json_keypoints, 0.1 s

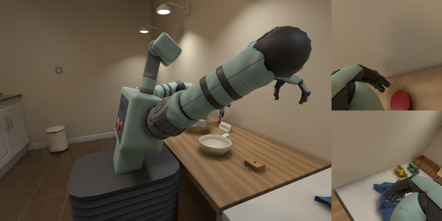R 542 -306 1102, 32 11 -94, 32 -95 0, 60, tips 12 3 104, 18 75 106, 3 75 105. L 747 265 845, 0 0 -100, -78 -63 0, 59, tips 13 -4 105, 18 -75 106, 4 -75 105. Base. Camera -73 -658 1210, 35 90 -25, 93 -37 -2
{"right": {"points": [503.0, -319.6, 1214.8, 528.8, -268.3, 1102.1, 554.6, -343.8, 1101.9], "thumb": [12.5, 2.8, 104.3], "index": [18.0, 75.2, 105.5], "middle": [3.1, 75.4, 105.0]}, "left": {"points": [746.8, 264.6, 965.0, 716.5, 239.9, 844.9, 777.6, 289.6, 845.1], "thumb": [12.9, -3.6, 104.9], "index": [17.7, -75.1, 105.8], "middle": [3.5, -74.8, 105.1]}, "base": [0.0, 0.0, 0.000]}

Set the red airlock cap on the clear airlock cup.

{"right": {"points": [502.9, -319.6, 1214.8, 528.6, -268.1, 1102.1, 554.6, -344.1, 1102.0], "thumb": [12.6, 2.6, 104.3], "index": [18.0, 75.4, 105.5], "middle": [3.1, 75.6, 105.0]}, "left": {"points": [752.7, 269.5, 958.2, 724.9, 243.0, 838.2, 780.5, 296.2, 838.3], "thumb": [13.0, -4.5, 104.9], "index": [17.7, -75.3, 105.8], "middle": [3.5, -73.3, 105.1]}}
